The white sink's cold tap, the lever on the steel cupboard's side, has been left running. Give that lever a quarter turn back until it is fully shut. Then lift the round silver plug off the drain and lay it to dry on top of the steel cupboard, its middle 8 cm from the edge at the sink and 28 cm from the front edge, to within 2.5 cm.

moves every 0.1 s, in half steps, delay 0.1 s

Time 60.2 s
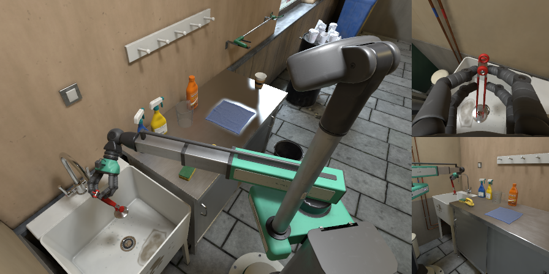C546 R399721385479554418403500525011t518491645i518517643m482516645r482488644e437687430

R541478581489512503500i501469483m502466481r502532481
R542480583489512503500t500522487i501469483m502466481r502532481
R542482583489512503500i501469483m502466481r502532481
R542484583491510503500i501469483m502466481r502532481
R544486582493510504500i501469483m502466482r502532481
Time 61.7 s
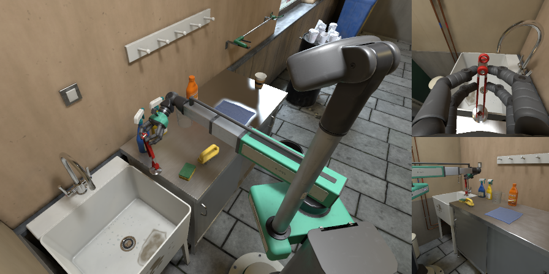C546 R436712454454540421414500551011t518491645i518517643m482516645r482488644e485687487

R529526548513508491500i501469483m502466482r502532481
R511538518518506489500i501469483m502466482r502532481
R497536495518502489500i501469483m502466482r502531481
R489530486515500490500i501469483m502466481r502531481
R488524484512500493500i501469483m502466481r502531481
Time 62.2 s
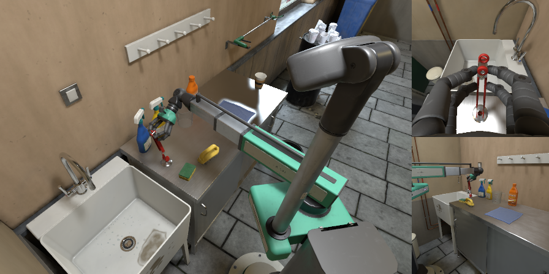C546 R441721462454554429416500555011t518491645i518517643m482516645r482488644e487687487

R491516487508500494500i501469483m502466481r502531481
R496510493506500495500i501469483m502466481r502532481
R499504498502500499500i501469483m502466481r502532481
Ri501469483m502466482r502531481
Ri501469483m502466482r502531481
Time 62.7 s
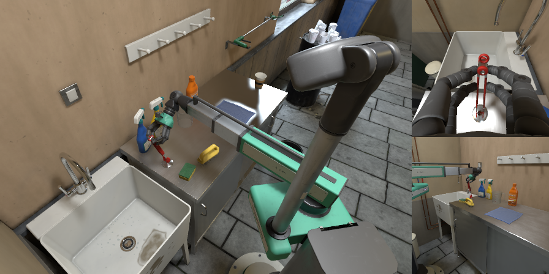C546 R439724459456559433416500555011t518491645i518517643m482516645r482488644e485687484

Rt500520489i501471484m502468483r502529483
Rt500514493i502478490m502476489r502522489
Rt500510496i502484494m502482493r502516493
Rt500508497i502488496m502486495r502513495
Rt500506497i502490496m502489496r502510495
